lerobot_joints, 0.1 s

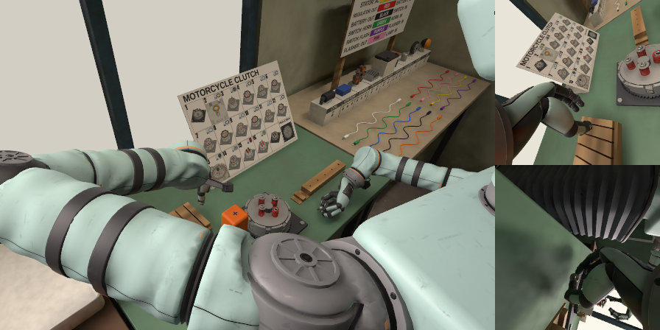R joints 23 44 -34 85 -96 84 6, 403 -167 15, 41 61 -68, -81 59 4, 7, tips 15 24 91, 15 51 92, 5 37 55. L joints 84 68 -98 118 58 -47 77, 470 168 151, 0 0 -100, -89 46 0, 28, tips 13 -19 104, 20 -59 106, 6 -59 105. Torso joints 301. Base. Camera -42 341 709, 66 -37 -65, -45 -89 6
{"right_j1.pos": 22.9, "right_j2.pos": 44.1, "right_j3.pos": -34.0, "right_j4.pos": 84.8, "right_j5.pos": -96.4, "right_j6.pos": 84.3, "right_j7.pos": 5.6, "right_grip.pos": 9, "right_thumb_x.pos": 14.7, "right_thumb_y.pos": 24.4, "right_thumb_z.pos": 90.6, "right_index_x.pos": 15.2, "right_index_y.pos": 51.2, "right_index_z.pos": 91.6, "right_middle_x.pos": 5.3, "right_middle_y.pos": 36.7, "right_middle_z.pos": 55.4, "left_j1.pos": 84.0, "left_j2.pos": 68.2, "left_j3.pos": -97.6, "left_j4.pos": 118.1, "left_j5.pos": 58.0, "left_j6.pos": -46.6, "left_j7.pos": 76.9, "left_grip.pos": 34, "left_thumb_x.pos": 12.7, "left_thumb_y.pos": -19.0, "left_thumb_z.pos": 104.2, "left_index_x.pos": 20.4, "left_index_y.pos": -59.3, "left_index_z.pos": 105.6, "left_middle_x.pos": 5.6, "left_middle_y.pos": -59.5, "left_middle_z.pos": 105.3, "t1.pos": 300.5, "forward.pos": 0.0, "left.pos": 0.0, "turn_left.pos": 0.0}

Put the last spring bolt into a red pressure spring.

{"right_j1.pos": 27.0, "right_j2.pos": 45.5, "right_j3.pos": -37.1, "right_j4.pos": 87.0, "right_j5.pos": -100.1, "right_j6.pos": 86.4, "right_j7.pos": 14.3, "right_grip.pos": 0, "right_thumb_x.pos": 14.7, "right_thumb_y.pos": 26.8, "right_thumb_z.pos": 89.5, "right_index_x.pos": 15.1, "right_index_y.pos": 47.7, "right_index_z.pos": 90.3, "right_middle_x.pos": 5.3, "right_middle_y.pos": 37.5, "right_middle_z.pos": 54.1, "left_j1.pos": 83.9, "left_j2.pos": 68.2, "left_j3.pos": -97.7, "left_j4.pos": 118.1, "left_j5.pos": 58.0, "left_j6.pos": -46.5, "left_j7.pos": 76.8, "left_grip.pos": 35, "left_thumb_x.pos": 12.9, "left_thumb_y.pos": -18.5, "left_thumb_z.pos": 104.2, "left_index_x.pos": 20.4, "left_index_y.pos": -59.2, "left_index_z.pos": 105.6, "left_middle_x.pos": 5.6, "left_middle_y.pos": -59.6, "left_middle_z.pos": 105.4, "t1.pos": 300.6, "forward.pos": 0.0, "left.pos": 0.0, "turn_left.pos": 0.0}
